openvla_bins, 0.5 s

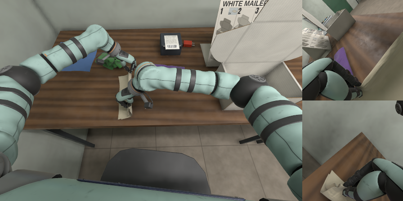R -104 20 552, 1 47 88, -100 1 0, 0, tips 13 32 105, 19 42 105, 3 39 105. L -103 -149 643, 1 47 88, -100 1 1, 0, tips 11 -31 104, 18 -40 105, 4 -40 105. Base. Head 6 54. Camera 564, -1 -47 -88

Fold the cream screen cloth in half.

154 138 147 128 128 128 0 128 128 128 128 128 128 128 128 128 154 138 147 128 128 128 0 128 128 128 128 128 128 128 128 128 128 128 128 128 128
